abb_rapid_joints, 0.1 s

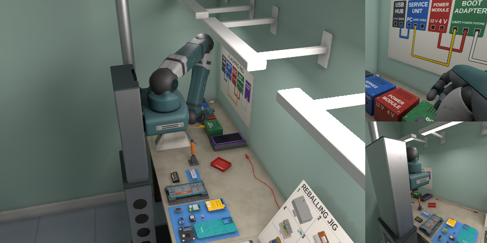R joints -46 74 131 -89 40, 330 327 112, 8 64 -77, 93 22 28, 20, tips 17 23 107, 17 71 108, 6 44 74. Torso joints 826. Base. Camera -139 -1260 1095, 18 83 -52, 97 -23 -3
MoveAbsJ [-45.9,73.9,131.2,-88.8,40.1], vmax, fine, tool0;
g_MoveTo 19.6;
Set_thumb [16.6,22.7,106.6];
Set_index [16.7,70.8,108.3];
Set_middle [6.2,43.8,73.9];
Set_torso [826.2];
Set_base [0.0,0.0,0.0];

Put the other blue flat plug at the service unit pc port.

MoveAbsJ [-41.2,79.7,134.1,-95.4,46.8], vmax, fine, tool0;
g_MoveTo 19.7;
Set_thumb [16.3,22.5,106.7];
Set_index [16.3,70.8,108.2];
Set_middle [6.2,43.8,74.0];
